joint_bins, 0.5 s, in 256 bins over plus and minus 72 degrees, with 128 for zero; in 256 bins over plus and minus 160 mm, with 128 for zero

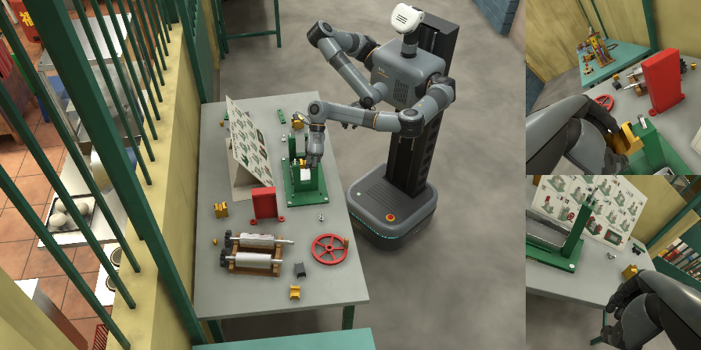R joints 122 39 -104 128 -83 90 -18, 319 -64 118, 1 0 -100, 53 -85 0, 19, tips 17 29 123, 25 64 125, 6 64 124, -14 64 121. L joints 93 37 -83 93 61 -97 132, 657 26 181, 19 -11 -98, -58 -81 -2, 29, tips 18 -24 124, 26 -69 124, 6 -69 124, -14 -43 56. Torso joints 577. Base. Camera 1537 1029 1547, -37 -57 -73, -78 62 -9

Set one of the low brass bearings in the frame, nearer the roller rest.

128 128 128 128 128 128 128 50 128 128 128 128 128 128 128 128 128 128 128 128 115 144 123 155 91 144 163 36 127 130 129 128 127 128 128 127 129 128 128 128 128 128 128 128
